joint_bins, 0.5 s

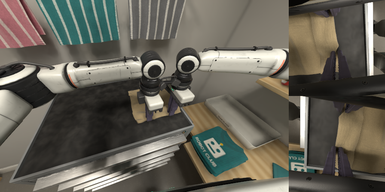R joints 101 45 -100 114 96 -85 -30, 408 -178 985, 0 0 -100, 99 15 0, 8. L joints 90 2 -87 90 90 -93 6, 392 -66 988, 0 0 -100, -99 -14 0, 8. Torso joints 402. Base. Head -8 45. Camera 150 -11 1374, 70 -10 -71, -14 -99 0

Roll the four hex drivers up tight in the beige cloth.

128 128 128 128 128 128 128 17 128 128 128 128 128 128 128 18 128 128 128 128 128 128
